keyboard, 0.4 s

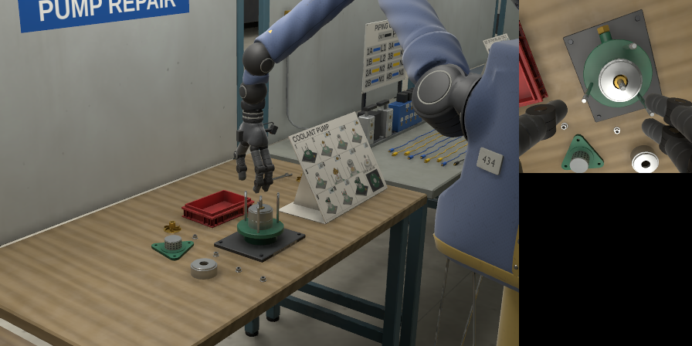R -18 688 1967, -2 100 0, 52 1 -85, 84, tips 0 -54 177, 15 53 178, -15 53 178. Base. Camera 883, 0 32 95, 100 -1 0

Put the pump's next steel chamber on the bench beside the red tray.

> d23 f51 s7
